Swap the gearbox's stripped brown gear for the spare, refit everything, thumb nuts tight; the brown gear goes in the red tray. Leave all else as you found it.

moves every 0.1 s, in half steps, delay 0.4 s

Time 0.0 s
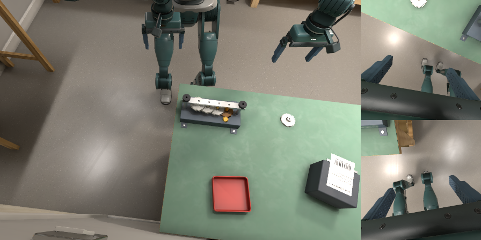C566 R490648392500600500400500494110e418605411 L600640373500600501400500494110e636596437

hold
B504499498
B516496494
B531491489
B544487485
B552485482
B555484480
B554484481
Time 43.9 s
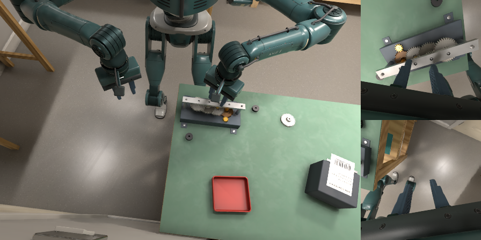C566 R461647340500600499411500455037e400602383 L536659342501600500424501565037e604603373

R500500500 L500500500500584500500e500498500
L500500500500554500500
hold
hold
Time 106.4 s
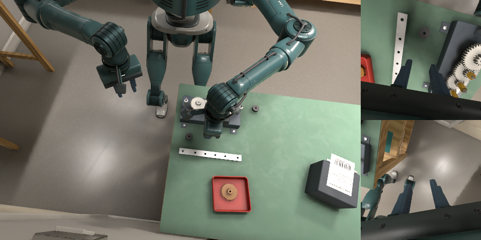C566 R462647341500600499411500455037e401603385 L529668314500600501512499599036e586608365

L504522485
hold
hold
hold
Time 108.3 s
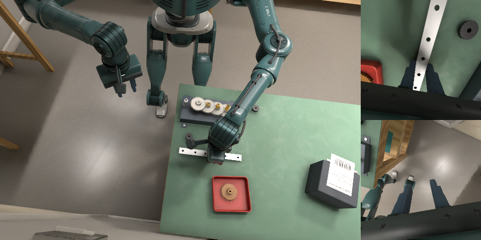C566 R462647341500600499411500455037e401603385 L533683300500600500512500599022e574619363

L504444583
L504448585
L504454585
L504458583
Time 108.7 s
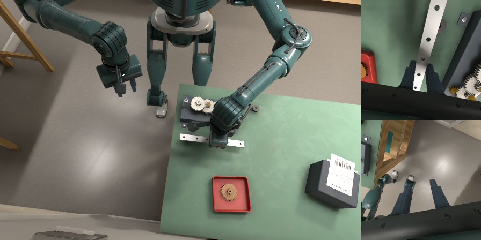C566 R462647341500600499411500455037e401603385 L534672312500600499512501599022e585613365

L505468579e536478520
L502480561
L502490541
L501498520
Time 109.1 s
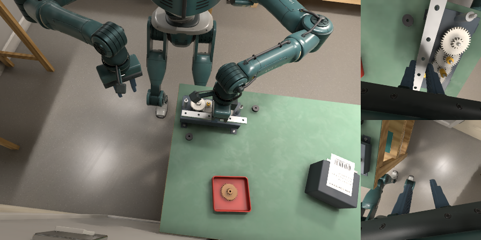C566 R462647341500600499411500455037e401603385 L535661329500600499512501599022e597607369

L500500508
hold
hold
L500504498500502500500
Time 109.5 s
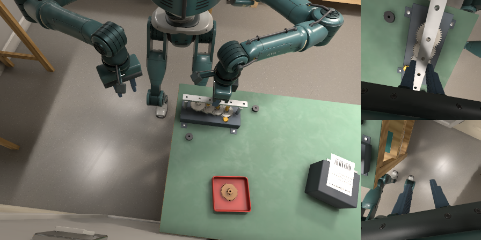C566 R462647341500600499411500455037e401603385 L536657341500600500512500599022e603604373

L500510500
L500516500
L502518500
L502512500
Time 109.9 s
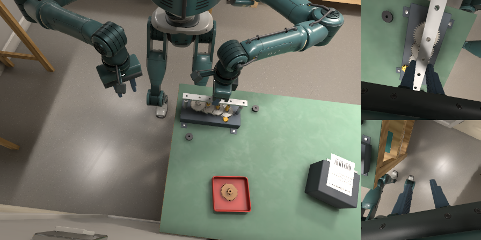C566 R462647341500600499411500455037e401603385 L535658341500600500512500599022e604604373

L500506500
hold
hold
L500506500
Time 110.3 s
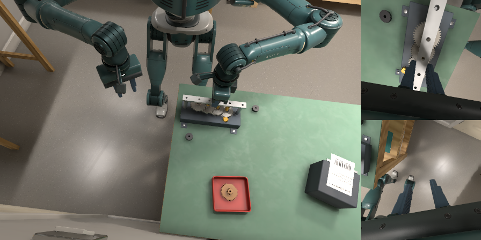C566 R462647341500600499411500455037e401603385 L536661341500600500512500599022e604606373

L500512500
L500510500
L500504500500500500515
hold
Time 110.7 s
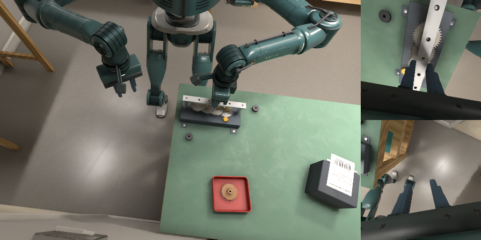C566 R462647341500600499411500455037e401603385 L536661341500600500512500599022e604606373

hold
hold
hold
hold
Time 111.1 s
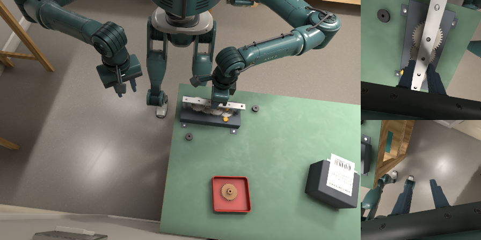C566 R462647341500600499411500455037e401603385 L536663341500600500512500599030e604607372

R517510492 L500490500
R535522483 L502480501500498500500
R557536474e547506464 L519474502500490500500e517482510
R574546466e563510456 L540474505500480500500e529480520
R586550463 L562474508500472500500
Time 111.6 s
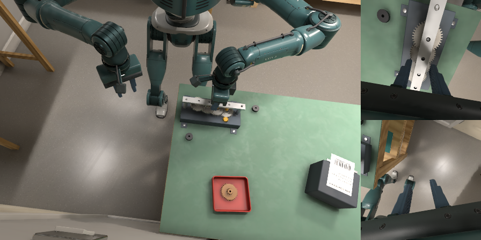C566 R462647341500600499411500455037e401603385 L536663341500600500512500599037e604607372

R587552460 L579480512500464500500
R587550460500498500500 L588488514500460500500
R585550461 L590502513500460500500
R587550460 L587518512500462500500
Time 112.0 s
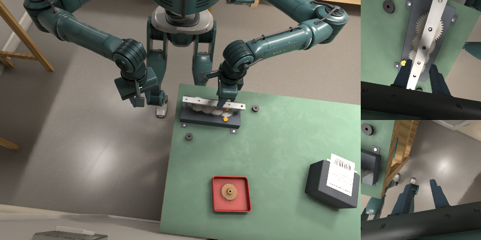C566 R475655335500600500411500455037e411605378 L541658342500600500502500600037e607604375

R587548459 L583534511502462500500
R585550461 L577548510502460500500
R579546462 L568560508500460500500e534518545
R563538470 L557570507500460500500e525518537
